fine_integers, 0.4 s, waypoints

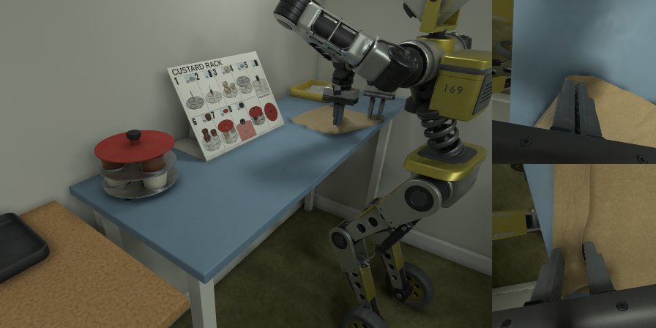R 248 -137 24, -4 20 -98, 98 19 0, 24. L 258 110 59, 0 0 -100, 98 18 -1, 2. Base. Camera -348 1077 463, 66 -59 -46, -66 -75 0
24844,-13722,2377,-18919,-22898,-1944,2384,25758,10992,5881,-20061,-24161,91,182,0,0,0

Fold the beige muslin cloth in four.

25346,-13898,3178,-19291,-22731,-1846,2684,25756,10993,5879,-20062,-24159,91,513,23,0,0
